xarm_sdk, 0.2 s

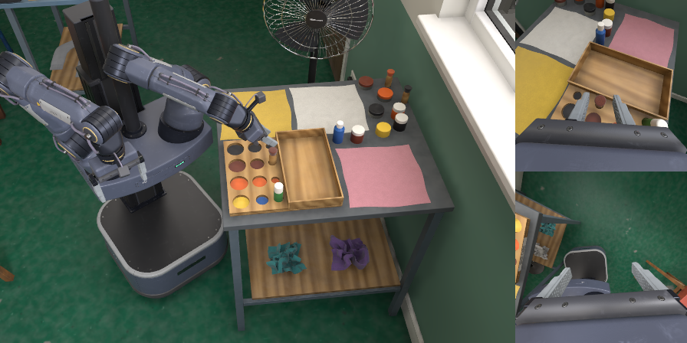R 396 -205 216, 0 0 -100, 0 -100 0, 110. L 429 258 138, 15 62 -77, 97 -24 0, 42. Base. Camera 1276 -413 1238, -52 39 -76, 60 80 -1
right.set_servo_cartesian([395.8, -204.9, 216.1, -179.9, 0.1, 0.0])
right.set_gripper_position(850)
left.set_servo_cartesian([428.7, 258.1, 138.1, -179.8, -39.9, 75.9])
left.set_gripper_position(326)
base.move(0.0, 0.0, 0.0)

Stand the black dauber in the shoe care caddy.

right.set_servo_cartesian([395.8, -205.0, 216.2, -180.0, 0.1, 0.0])
left.set_servo_cartesian([428.0, 278.2, 138.7, -179.7, -40.0, 75.3])
